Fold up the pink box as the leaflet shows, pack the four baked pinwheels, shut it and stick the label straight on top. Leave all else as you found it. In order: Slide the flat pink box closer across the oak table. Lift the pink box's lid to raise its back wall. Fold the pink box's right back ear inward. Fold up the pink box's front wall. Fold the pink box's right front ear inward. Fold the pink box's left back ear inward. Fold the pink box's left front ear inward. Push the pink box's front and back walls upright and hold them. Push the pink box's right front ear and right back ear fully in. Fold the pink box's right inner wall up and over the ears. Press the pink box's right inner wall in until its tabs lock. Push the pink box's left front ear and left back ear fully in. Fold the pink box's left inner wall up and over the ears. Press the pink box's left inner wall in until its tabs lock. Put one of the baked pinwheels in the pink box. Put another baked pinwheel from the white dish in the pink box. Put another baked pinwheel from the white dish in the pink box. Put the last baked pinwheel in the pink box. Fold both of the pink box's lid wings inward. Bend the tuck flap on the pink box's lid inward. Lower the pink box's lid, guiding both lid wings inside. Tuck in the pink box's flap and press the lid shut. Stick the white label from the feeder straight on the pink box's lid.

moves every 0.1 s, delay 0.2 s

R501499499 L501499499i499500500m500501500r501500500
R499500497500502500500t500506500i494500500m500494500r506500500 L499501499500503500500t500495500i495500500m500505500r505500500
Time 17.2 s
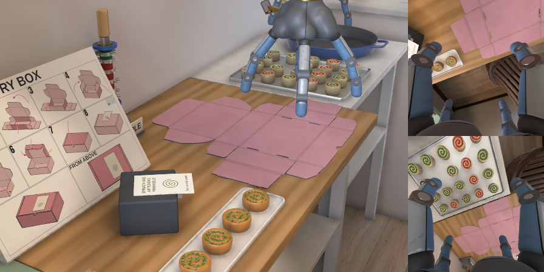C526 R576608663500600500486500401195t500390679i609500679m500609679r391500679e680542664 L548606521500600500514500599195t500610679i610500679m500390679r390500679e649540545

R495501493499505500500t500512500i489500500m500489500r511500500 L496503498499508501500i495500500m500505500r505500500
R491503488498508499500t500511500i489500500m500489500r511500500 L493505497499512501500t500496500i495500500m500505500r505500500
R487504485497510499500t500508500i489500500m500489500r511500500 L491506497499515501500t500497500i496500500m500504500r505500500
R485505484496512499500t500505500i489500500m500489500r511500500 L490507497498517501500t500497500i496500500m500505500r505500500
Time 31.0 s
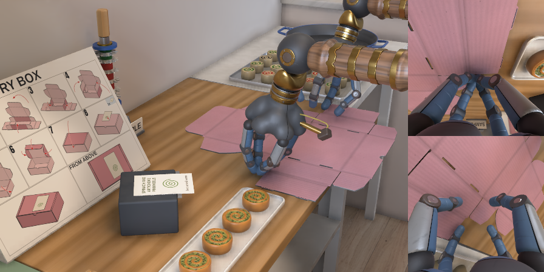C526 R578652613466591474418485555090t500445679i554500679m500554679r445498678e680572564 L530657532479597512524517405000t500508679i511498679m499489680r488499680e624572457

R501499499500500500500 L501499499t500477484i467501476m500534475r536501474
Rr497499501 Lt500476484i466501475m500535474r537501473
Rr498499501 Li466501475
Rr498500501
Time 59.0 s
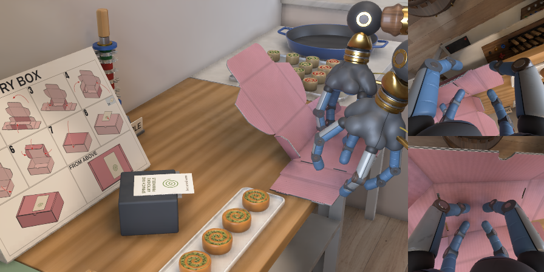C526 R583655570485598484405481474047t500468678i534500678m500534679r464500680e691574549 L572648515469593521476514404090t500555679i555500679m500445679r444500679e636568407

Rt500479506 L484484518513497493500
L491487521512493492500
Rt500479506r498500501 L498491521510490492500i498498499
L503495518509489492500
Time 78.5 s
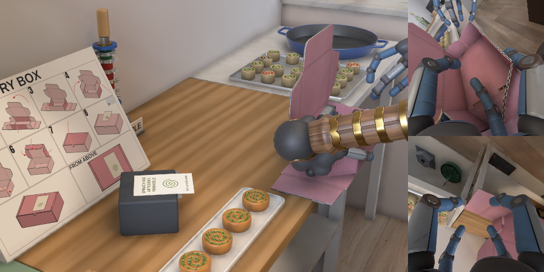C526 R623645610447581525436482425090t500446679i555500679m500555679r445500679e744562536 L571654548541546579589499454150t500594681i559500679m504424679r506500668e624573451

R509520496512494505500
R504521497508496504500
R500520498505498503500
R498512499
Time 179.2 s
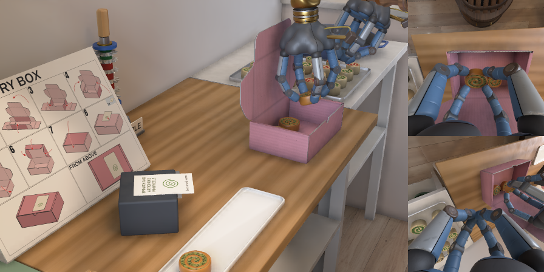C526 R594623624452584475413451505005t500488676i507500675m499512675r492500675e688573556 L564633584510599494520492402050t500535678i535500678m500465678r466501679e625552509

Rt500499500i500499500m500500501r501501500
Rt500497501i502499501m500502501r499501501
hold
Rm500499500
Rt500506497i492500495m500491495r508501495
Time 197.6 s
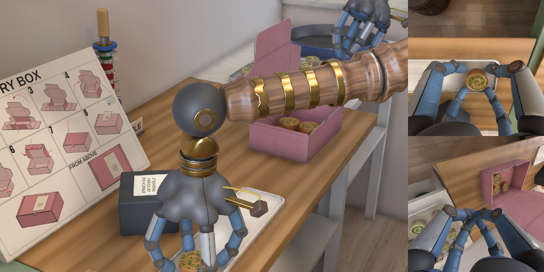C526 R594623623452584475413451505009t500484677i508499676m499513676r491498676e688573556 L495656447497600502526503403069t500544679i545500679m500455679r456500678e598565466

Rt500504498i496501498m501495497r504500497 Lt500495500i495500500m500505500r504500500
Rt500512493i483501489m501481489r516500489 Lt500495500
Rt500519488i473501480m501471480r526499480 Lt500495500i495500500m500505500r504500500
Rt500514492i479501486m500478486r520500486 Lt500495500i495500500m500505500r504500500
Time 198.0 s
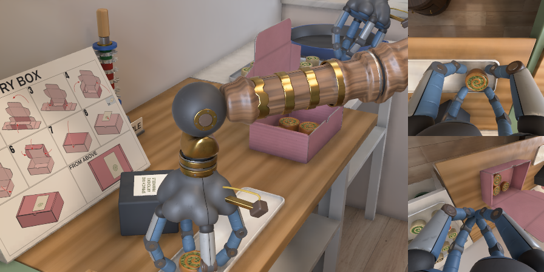C526 R594623623452584475413451505006t500485676i507498675m499511675r492497675e688573556 L495656447497600502526503403060t500539679i540500679m500460679r459500678e598565466

Rt500507496i488501493m500488493r511500493 Lt500495500i495500500m500505500r504500500
Rt500501500i497500499m500497499r502501499 Lt500495500i495500500m500505500r504500500
Rt500497501i502500501m500502501r497501502 Lt500500499i495500500m500500499r504500500
Lt500498499i498500499m500503499r501500500
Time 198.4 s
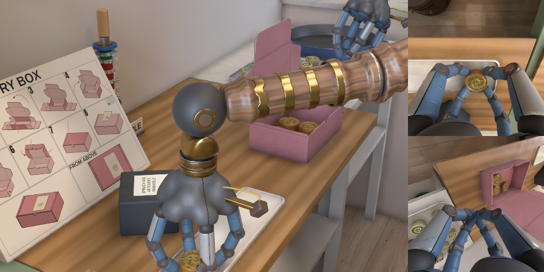C526 R594623623452584475413451505007t500484676i507498676m498511676r491497676e688573556 L495656447497600502526503403053t500536679i536500679m500463679r462500679e597565466

Lt500494498i494500497m500507497r506500498
Rt500504499i496500498m500495498r504501498 L501499500t500493498i493500497m500509497r507500497
Rt500513493i484500489m500483489r516501489 L501492500
Rt500520488i474500480m500473480r526501480 L501483500
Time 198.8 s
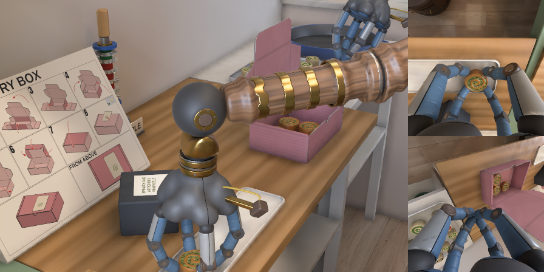C526 R594623623452584475413451505011t500482677i509498676m498513677r489498677e688573556 L495656447497600502526503403051t500535679i534500679m500464679r463500679e598565466

Rt500515491i480501485m500479485r520501485 L504477505i493500497
Rt500507496i489501493m500489493r511500493 L509474512e512503504
Rt500501500i498501499m500498499r502500499 L516477526500501501500e520506503
Rt500497501i503501502m500502501r497500502 L523482539e527508499
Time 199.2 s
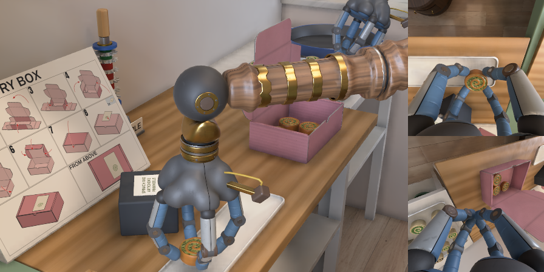C526 R594623623452584475413451505006t500485676i507499675m498511675r491498675e688573556 L497645450496600502526503403051t500534679i534500679m500464679r463500679e601566466

L527485544
Ri501500501 L528487546501501499500
Rt500504499i496500498m500496498r504500498 L527488546501501498500
Rt500513493i484500489m500484489r516500489 L526488546
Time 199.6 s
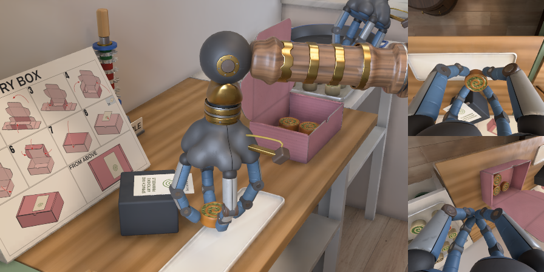C526 R594623623452584475413451505011t500483677i509499677m498513677r489498677e688573556 L508639470495600501525502403051t500534679i534500678m500464679r463500679e615570462

Rt500520488i474501480m501473480r526500480 L526488546
Rt500515491i480500486m501480486r519500486 L527489546500501498500
Rt500507496i490500493m500489493r510500493 L527489547
Rt500501499i498500499m500498499r501501499 L526489547e506499509
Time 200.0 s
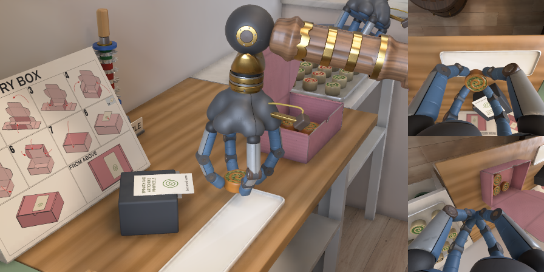C526 R594623623452584475413451505004t500487676i507499675m498511675r491498675e688573556 L518634487496600501524502403051t500534679i534500678m500464679r463500679e621572459

Rt500498501i503499502m500503502r497501502 L526490547500500498500
Rt500498501 L526490547
L526491546500501498500
Rt500503498i497499498m500496498r503501498 L525491547500501498500
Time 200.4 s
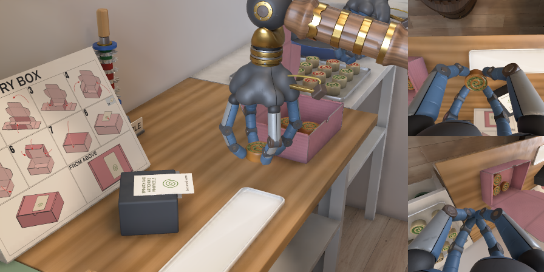C526 R594623624452584475413451505011t500484677i509499676m498514677r488498676e688573556 L529630508498600500524501403051t500534679i534500678m500464679r463500679e623572462

Rt500512493i485499489m500483489r515501489 L525492547
Rt500519488i475499480m500473480r526501480 L525493547499501498500e504494529
Rt500514491i481499486m500480486r519501486 L524494547e504492533
Rt500506496i490499494m500490494r510501494 L524495548499500498500
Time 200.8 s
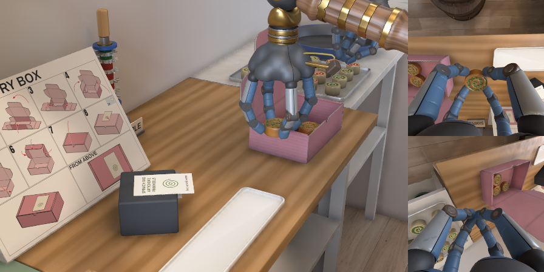C526 R594623624452584475413451505004t500487675i507499674m498511674r491498674e688573556 L542627532501600499523499403051t500534679i534500678m500464679r463500679e625570471

Rt500499500i499500500m500499499r501500500 L522497548499500498500
Rt500497502i504500503m500503502r497500503 L521499548499501497500
Rt500498501i503500502 L519504548499501497500
L517509547499501497500e498481540
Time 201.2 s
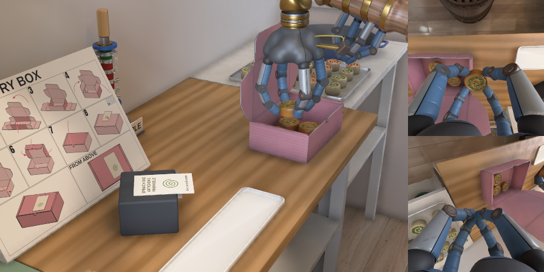C526 R594623624452584475413451505010t500484677i508499676m498513676r489498676e688573556 L550626551504600497522496403051t500534679i534500678m500464679r463500679e626565485

Rt500508496i490500494m501488494r511501494 L510514537499501496500
Rt500516491i478500485m501476485r524501484 L504517527499500496500
Rt500518489i475500482m501473482r526501481 L499512512
Rt500511494i484500490m501483490r517501489 L499503502
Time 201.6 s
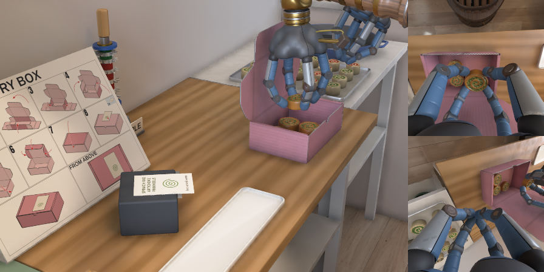C526 R594623624452584475413451505005t500486676i507499675m498511675r491498676e688573556 L555632568510599493521491403051t500534679i534500678m500464679r463500679e623557500

Rt500504498i493500496m501492496r508500496 L500499498i494499498m499507498r507500497
Rt500498501i502500501m501501501r499500501
Rt500498501i502499501m501501501r499500501
Rt500499500
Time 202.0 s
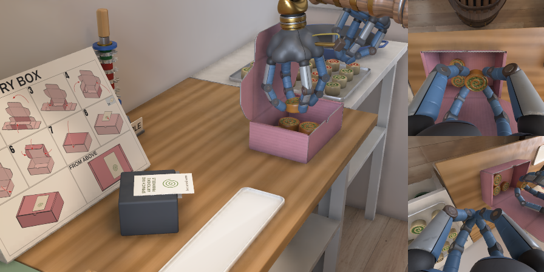C526 R594623623452584475413451505007t500485677i508499676m498512676r490498676e688573556 L555633569510599494521492403051t500534679i534500679m500464679r463500678e623557501

L500499498
Rt500504498i496500498m500495497r505500497
Rt500512493i484500489m500483489r517501489
Rt500516491i479500485m500478485r521501485
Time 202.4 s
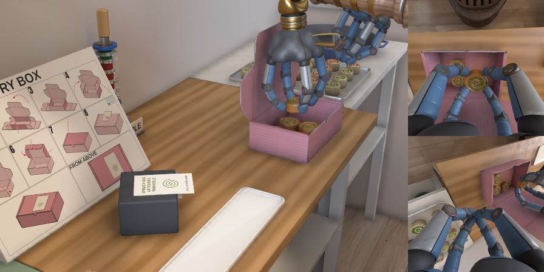C526 R594623624452584474413451505008t500484677i509498676m499512677r490498676e688573556 L555633569510599494521492403051t500534679i534500679m500464679r463500678e623557500

Rt500508495i488500492m500488492r512500492
Rt500501500i498500500m500498499r502500499
Rt500498501i502500502m500502501r498500501
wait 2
Ri500499500
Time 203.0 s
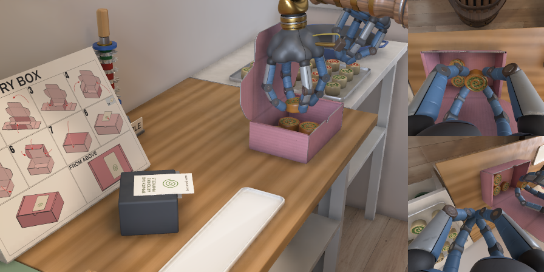C526 R594623624452584474413451505011t500483678i509498677m499513677r489498677e688573556 L555633569510599494521492403051t500534679i534500679m500464679r463500678e623557500

Rt500507496i491499494m501490494r509500494
Rt500515490i480499485m501479485r521499485
Rt500514492m501480487r519500487 Li494501498m501508497r507499497
Rt500506496i491500494m500490494r510500494
Rt500499500i500500501m500500501r500500501
Rt500498501i502500502m500502502r498501502
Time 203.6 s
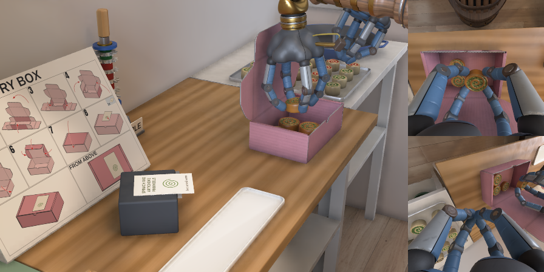C526 R594623624452584475413451505006t500485676i507498675m499510675r491497675e688573556 L555633569510599494521492403050t500534679i535500679m501464679r463499678e623557500

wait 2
Rt500506497i493500495m500492495r508501495
Rt500515491i481500486m499480486r519501486 Li493499497m499507497
Rt500520487i473500479m499472479r527501479 L500501498
Rt500512492i482500487m500482487r518500487 L501508498
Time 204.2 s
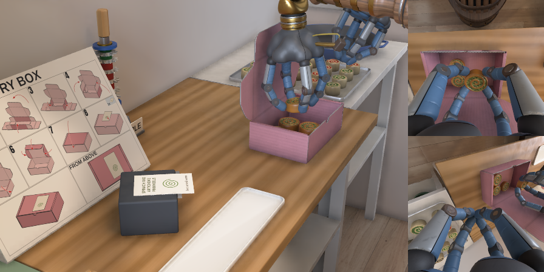C526 R594623624452584475413451505006t500485676i508498675m499511676r491498675e688573556 L555633569510599494521492403050t500534679i535501679m501464679r464499678e623557500

Rt500505497i491500495m500491495r509500495 L502515498
Rt500499500i500501500m501500500r500500501 L502522498
Rt500497501i503501502m500503501r497500502 L502526497500500500500
L503527497
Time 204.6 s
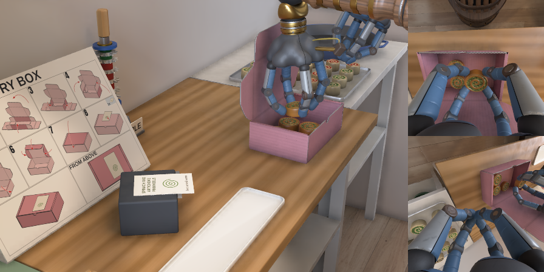C526 R594623624452584475413451505007t500485676i508498675m499511675r491498675e688573556 L555638569510599494521492403050t500534679i534500679m500464678r463499678e622557500

Rr499499500 L502525498m499507498r507501498
Rt500506497i494501496m500493496r507500496 L502520498
Rt500515493i481501488m501480488r520501488 L502514498
Rt500521488i472501479m501471480r528501479 L501509498
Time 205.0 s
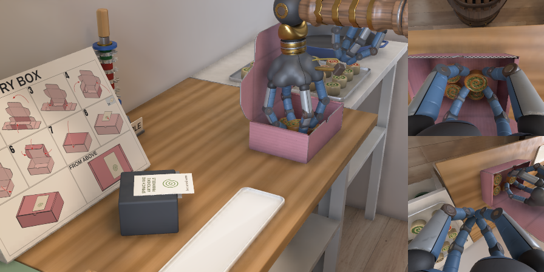C526 R594623624452584475413451505010t500483676i509499676m499513676r490497676e688573556 L556651568510599493521491403051t500534679i534500679m500464679r463500678e620557500

Rt500513493i481500488m501481488r519500488 L501506498
Rt500506497i490500494m500490494r510500494
Rt500499500i499500500m500499500r501501500 L500500499
Rt500498501i502499501m500502501r499501501
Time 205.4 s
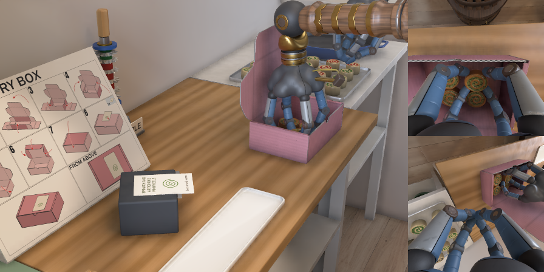C526 R594623624452584475413451505005t500486676i507499676m499511675r492498676e688573556 L556654568510599494521492403051t500534679i534500678m500464679r463500678e620557500

hold
Ri501500500
Rt500501499i499500499m500498499r502501499 Lt500496498i495500498r507500497
Rt500510494i486500491m500485491r514501491 Lt500498499i498500499m500503499r503500499
Rt500518489i476499482m500474482r525501482 Lt500501500i501500500m500499500r499500500
Rt500515490i478499484m500477484r522501484 Lt500501500
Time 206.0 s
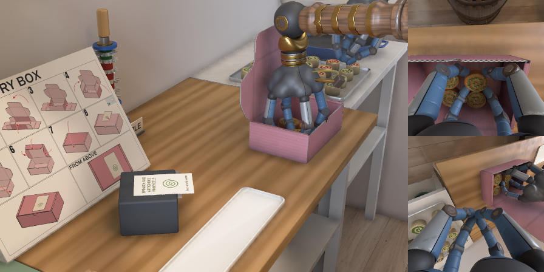C526 R594623624452584474413451505010t500484677i509499676m499513677r491498677e688573556 L556655568510599494521492403051t500534679i534500679m500464679r463500678e619557500

Rt500508495i487500492m500487491r513501491 Lt500502500i501500500m500498500r498500500
Rt500502499i496500498m500496498r504501498 Lt500502500i502500500m500498500r498500500
Rt500497501i503500502m500503501r498500501 Lt500504500i504500500m500496500r496500500
Rr498500501 Lt500508500i508500500m500493500r493500500
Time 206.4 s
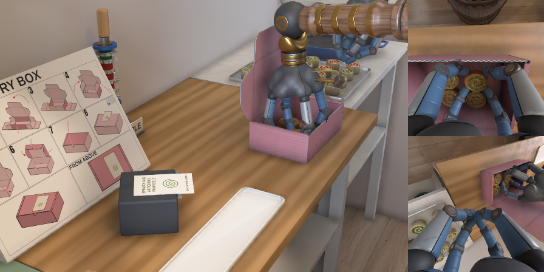C526 R594623624452584475413451505007t500485676i508499675m499512676r492498676e688573556 L556655568510599494521492403056t500537679i536500679m500462679r461500679e619557500

Lm500495500r495500500
Rt500501499i498500499m500498499r501500499 Li505500500r498500500
Rt500511494i485501491m500484491r515501491
Rt500519489i474501482m500474482r525501482 L500494499
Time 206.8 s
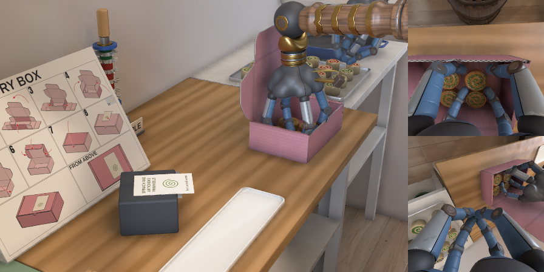C526 R594623624452584475413451505012t500483677i510499677m499514676r490498677e688573556 L556654568510599494521492403069t500544679i544500679m500456679r455500679e619557500

Rt500516491i477501484m500477484r523501484 L500487499
Rt500509495i486500491m501486491r514500491 L500480499
Rt500502499i495500497m501495497r505500497 L499474499e504498505
Rt500497501i501499501m501502501r498500501 L498470500
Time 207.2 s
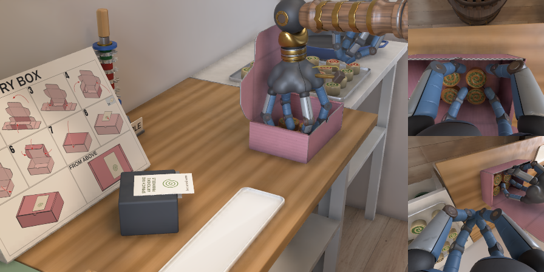C526 R594623624452584474413451505005t500486676i507499675m499511675r492498675e688573556 L556650568510599494521492403069t500545679i545500679m500456679r455500679e621557499

Rt500498501r499499501 L499468500
L499476499
Rm501499500 L500490499
Rt500506497i492500495m501491496r508500495
